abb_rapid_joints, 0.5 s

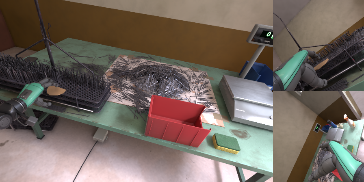R joints 22 62 47 144 68 -89 133, 401 -315 584, 81 59 -6, 55 -78 -31, 96, tips 15 -12 123, 21 106 124, 4 106 125, -13 107 122, -28 104 102. L joints -10 21 6 105 25 -3 -4, 538 324 84, 75 0 -67, -67 0 -75, 75, tips 15 -1 124, 24 -89 125, 6 -92 125, -10 -40 67, -21 -39 59. Torso joints 227. Camera 120 -131 537, 79 13 -60, 24 -96 11
T_ROB_R: MoveAbsJ [21.9,62.1,46.8,143.8,68.0,-89.3,133.5], vmax, fine, tool0;
T_ROB_R: g_MoveTo 96.0;
T_ROB_R: Set_thumb [14.9,-12.0,123.1];
T_ROB_R: Set_index [21.1,105.6,124.2];
T_ROB_R: Set_middle [3.9,106.3,125.3];
T_ROB_R: Set_ring [-12.6,106.7,121.6];
T_ROB_R: Set_little [-28.2,104.3,102.2];
T_ROB_L: MoveAbsJ [-9.5,20.7,6.0,105.0,25.3,-3.0,-3.6], vmax, fine, tool0;
T_ROB_L: g_MoveTo 74.5;
T_ROB_L: Set_thumb [15.2,-0.8,124.4];
T_ROB_L: Set_index [23.6,-88.9,125.4];
T_ROB_L: Set_middle [6.0,-91.7,125.0];
T_ROB_L: Set_ring [-9.7,-40.1,66.5];
T_ROB_L: Set_little [-20.9,-38.8,59.3];
Set_torso [227.2];

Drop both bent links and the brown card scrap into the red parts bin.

T_ROB_L: MoveAbsJ [-10.1,22.4,2.3,97.7,24.9,18.3,-2.5], vmax, fine, tool0;
T_ROB_L: g_MoveTo 56.6;
T_ROB_L: Set_thumb [15.3,-10.4,124.3];
T_ROB_L: Set_index [23.6,-79.3,125.4];
T_ROB_L: Set_middle [5.9,-82.1,125.0];
T_ROB_L: Set_ring [-9.8,-40.4,66.3];
T_ROB_L: Set_little [-20.7,-38.8,59.3];
